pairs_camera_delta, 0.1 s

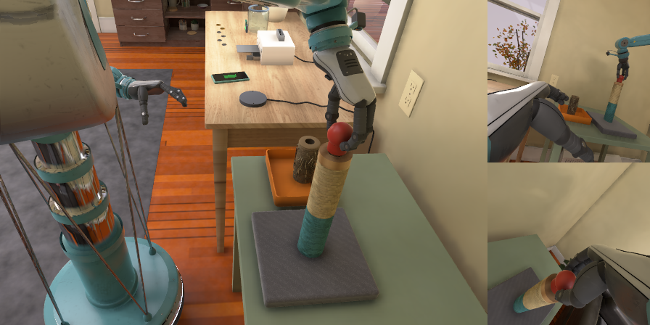R 165 -49 576, -3 77 64, 38 61 -70, 36, tips 13 21 124, 21 72 125, 4 71 125. L -223 -144 961, 47 81 -36, -87 48 -7, 96, tips 15 12 123, 21 -106 124, 4 -106 125. Base. Camera 674, 4 -76 -64

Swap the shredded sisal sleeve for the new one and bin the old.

R: position x=+0 y=+1 z=+1 rotation rx=-1.2 ry=+21.1 rz=+18.4 grip=-15 thumb thumb_x=+7 thumb_y=+37 thumb_z=-13 index index_x=-1 index_y=-24 index_z=-7 middle middle_x=+1 middle_y=-13 middle_z=-4 | L: position x=+0 y=+0 z=+0 | base forward=+0 left=+0 turn_left=+0.0
